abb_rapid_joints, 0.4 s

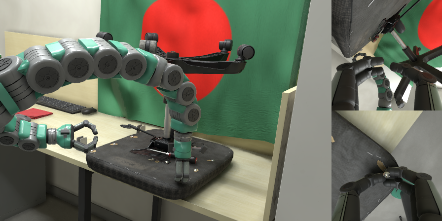R joints 15 19 13 12 -14 24 120, 649 -580 70, 0 -1 -100, -88 -48 0, 0, tips 0 -10 129, 12 8 132, -12 0 127. L joints -9 17 -29 29 5 -30 -101, 681 -235 152, 58 -82 1, 58 42 70, 11, tips 0 15 130, 12 -13 131, -12 -14 131. Camera -407 -931 591, 90 36 -25, 38 -92 7
T_ROB_R: MoveAbsJ [14.7,19.1,12.6,12.3,-14.4,23.8,119.7], vmax, fine, tool0;
T_ROB_R: g_MoveTo 0.0;
T_ROB_R: Set_thumb [0.0,-10.2,129.0];
T_ROB_R: Set_index [11.5,8.2,132.4];
T_ROB_R: Set_middle [-11.5,0.1,127.3];
T_ROB_L: MoveAbsJ [-9.2,16.7,-29.4,29.4,5.4,-30.3,-100.8], vmax, fine, tool0;
T_ROB_L: g_MoveTo 11.0;
T_ROB_L: Set_thumb [0.0,14.7,129.7];
T_ROB_L: Set_index [11.5,-13.3,130.5];
T_ROB_L: Set_middle [-11.5,-13.5,131.0];

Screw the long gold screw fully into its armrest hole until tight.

T_ROB_R: MoveAbsJ [13.0,19.3,13.7,11.7,-15.2,24.2,144.8], vmax, fine, tool0;
T_ROB_R: g_MoveTo 2.4;
T_ROB_R: Set_thumb [0.0,-13.2,128.7];
T_ROB_R: Set_index [11.5,10.9,131.8];
T_ROB_R: Set_middle [-11.5,2.9,127.3];
T_ROB_L: g_MoveTo 10.9;
T_ROB_L: Set_thumb [0.0,14.8,129.7];
T_ROB_L: Set_index [11.5,-13.6,130.7];
T_ROB_L: Set_middle [-11.5,-13.6,130.9];
